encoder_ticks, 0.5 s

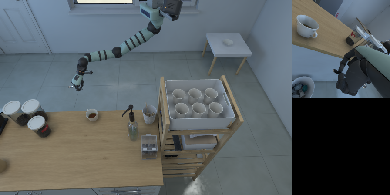R joints 105 58 45 -51 -59 9, -52 -737 969, -4 -8 -100, 47 -88 5, 0, tips 15 35 109, 21 52 110, 5 45 63, -12 43 56, -28 40 51. Torso joints 266. Base. Camera 1088 -899 2142, -49 38 -78, 59 80 1
3246,2707,2556,1473,1376,2147,0,15,35,109,21,52,110,5,45,63,-12,43,56,-28,40,51,266,0,0,2048

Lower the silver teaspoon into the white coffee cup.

3170,2728,2583,1490,1358,2442,1,17,44,105,20,44,104,5,45,63,-12,43,55,-27,40,51,266,0,0,2048
